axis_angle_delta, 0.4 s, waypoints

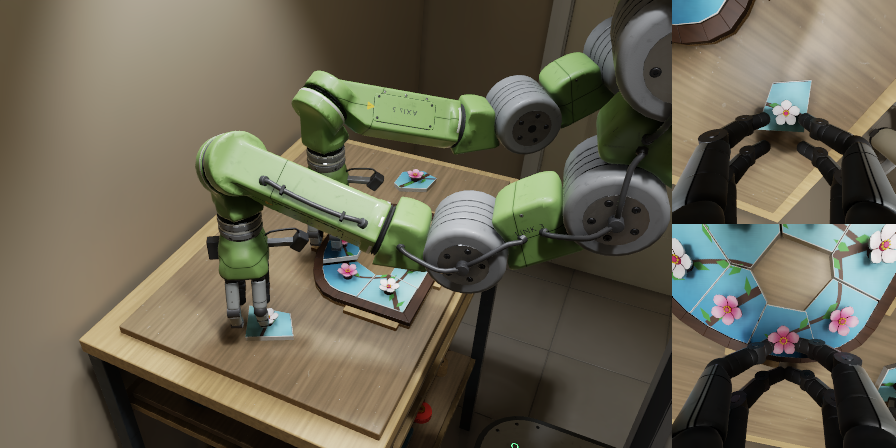R 510 78 896, 0 -1 -100, -32 95 -1, 14, tips 18 -15 146, 18 15 145, -18 6 142, -18 -5 142. L 539 277 895, 0 0 -100, -49 87 0, 31, tips 19 24 147, 18 -24 147, -18 -24 147, -18 24 146. Base. Camera 112 830 1566, 36 -71 -60, -90 -44 -2

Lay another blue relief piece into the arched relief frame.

right position: 0.0 -0.1 -0.5; rotation: 0.10 -0.02 0.99 0.6; gripper: 0.0; thumb: 0.0 1.8 -0.8; index: 0.0 -2.4 -1.1; middle: 0.0 -1.5 -0.8; ring: 0.0 1.5 -0.8
left position: 0.0 0.1 -1.0; gripper: 3.2; thumb: 0.0 0.1 0.0; index: 0.0 -0.1 0.1; middle: 0.0 0.0 0.0; ring: 0.0 0.0 0.1
base: 0.0 0.0 0.0
